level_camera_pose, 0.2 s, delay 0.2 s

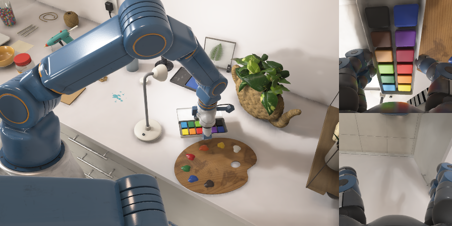R -38 566 138, 0 100 0, 50 0 87, 115, tips 0 -72 116, 15 70 117, -15 70 117. L 124 769 605, 0 100 5, 10 5 -99, 62, tips 0 42 115, 15 -43 117, -15 -43 117. Camera 862, 1 76 65, 100 -1 0
R491642284500600500550500587115t500500500i500500500m500500500 L531692401500600505510505401062t500500500i500500500m500500500

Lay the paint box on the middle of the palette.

R490642284 L539697378500600504523504403047t500482495i500516497m500515497
